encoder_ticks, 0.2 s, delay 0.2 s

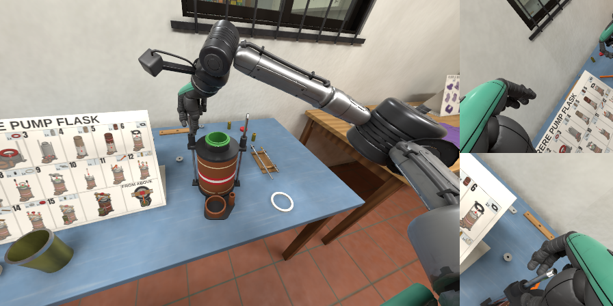R joints 105 39 -73 105 67 -80 53, 572 -57 247, 1 6 -100, 97 23 2, 30, tips 15 24 125, 24 70 126, 6 69 125, -10 41 65, -22 39 59. L joints 77 74 0 99 105 -97 -6, 431 371 471, 30 -21 -93, -76 54 -36, 96, tips 15 12 123, 21 -106 124, 4 -106 125, -13 -107 122, -28 -104 102. Torso joints 160. Base. Head -19 27. Camera 190 -29 470, 71 -29 -64, -31 -95 8
3242,2497,1212,3244,2813,1135,2646,30,15,24,125,24,70,126,6,69,125,-10,41,65,-22,39,59,2920,2894,2050,3178,3247,947,1975,96,15,12,123,21,-106,124,4,-106,125,-13,-107,122,-28,-104,102,160,0,0,2048,1835,2357

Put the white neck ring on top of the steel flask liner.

3303,2463,1251,3186,2869,1075,2611,30,15,23,124,24,70,125,6,69,125,-10,41,65,-21,39,59,2921,2894,2049,3178,3247,947,1975,96,15,12,123,21,-106,124,4,-106,125,-13,-107,122,-28,-104,102,160,0,0,2048,1835,2357
